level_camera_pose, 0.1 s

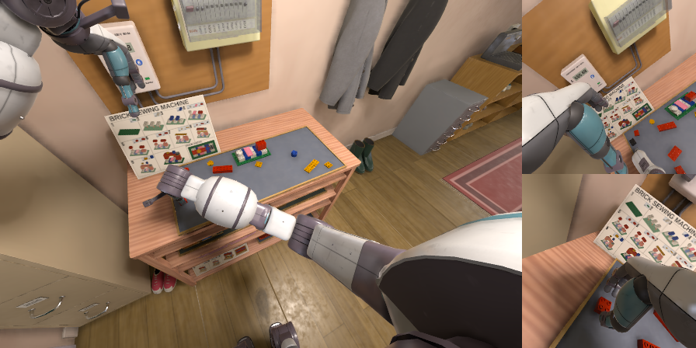R -344 675 416, -1 100 0, -56 -1 83, 42, tips 21 27 153, 33 90 155, 9 89 154. L -324 248 457, 0 100 0, 33 0 -94, 119, tips 22 14 152, 30 -130 154, 6 -130 154. Camera 1497, 0 78 62, 100 0 0
R414669354499600500444499583042t500500500i500500500m500500500 L419562364500600500533500406119t500500500i500500500m500500500

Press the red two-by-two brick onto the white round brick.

R414672354499600500444499583039t501502500i500497500m500498500
